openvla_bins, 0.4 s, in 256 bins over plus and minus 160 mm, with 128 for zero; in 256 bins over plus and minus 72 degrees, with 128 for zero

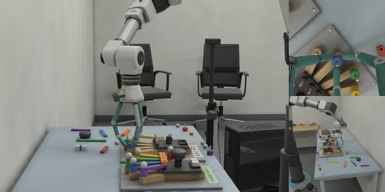R -44 161 1562, 0 99 16, -41 -15 90, 26, tips 0 -19 199, 17 10 199, -17 10 199. Base. Camera 458, 0 -99 -16

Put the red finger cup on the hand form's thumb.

128 124 128 128 128 128 48 128 127 128 129 128 128 128 128 128 128 128 128
